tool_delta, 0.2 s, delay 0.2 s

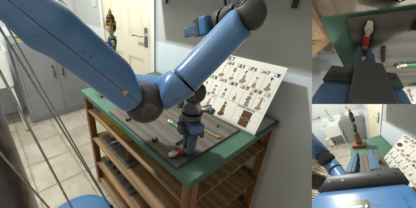R 118 103 718, -44 30 85, 89 -1 46, 29. L 119 491 610, 0 100 0, -36 0 93, 16. Base. Camera 520, 0 45 89, 100 0 0

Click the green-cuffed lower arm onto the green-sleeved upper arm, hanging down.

R436536554502471500500 L525547474500496489484 B500500500
